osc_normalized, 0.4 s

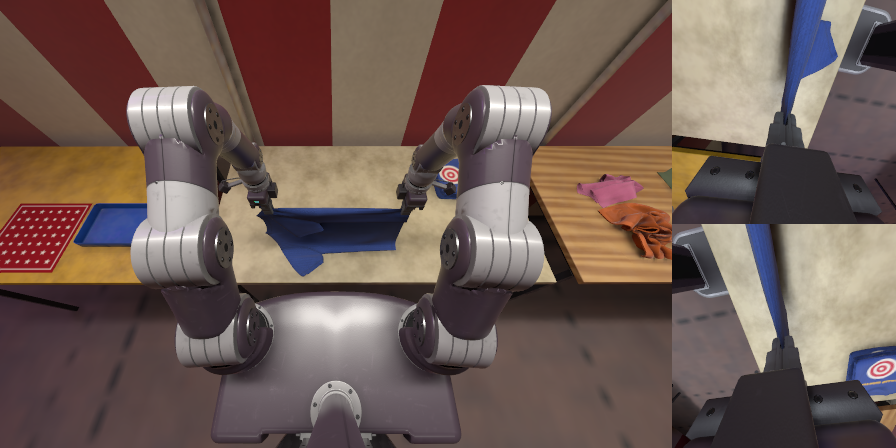R 439 -220 255, 0 0 -100, 100 0 0, 4. L 442 215 255, -1 0 -100, -100 -1 2, 4. Base. Head 0 60. Camera 10 0 916, 50 0 -87, 0 -100 0

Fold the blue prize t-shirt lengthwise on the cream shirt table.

[0.008, 0.000, -0.007, 0.000, 0.000, 0.000, 0.98, 0.004, 0.000, -0.005, 0.000, 0.000, 0.000, 1.00, 0.000, 0.000, 0.000, 0.000, 0.000]
